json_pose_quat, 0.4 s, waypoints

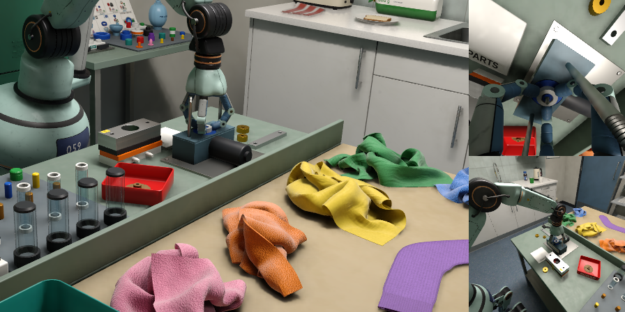R 520 -162 60, 1 -1 -100, 98 -19 1, 27, tips 0 -21 132, 19 11 132, -19 11 132. Base. Camera 1171 -1480 570, -37 86 -36, 91 42 6
{"arm": {"position": [0.520, -0.162, 0.060], "rotation": [0.006, 0.770, 0.638, 0.001], "gripper": 0.027, "thumb": [0.000, -0.021, 0.132], "index": [0.019, 0.011, 0.132], "middle": [-0.019, 0.011, 0.132]}, "base": [0.000, 0.000, 0.000]}

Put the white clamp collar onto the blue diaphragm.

{"arm": {"position": [0.520, -0.162, 0.067], "gripper": 0.039, "thumb": [0.000, -0.029, 0.133], "index": [0.025, 0.014, 0.132], "middle": [-0.025, 0.014, 0.132]}}
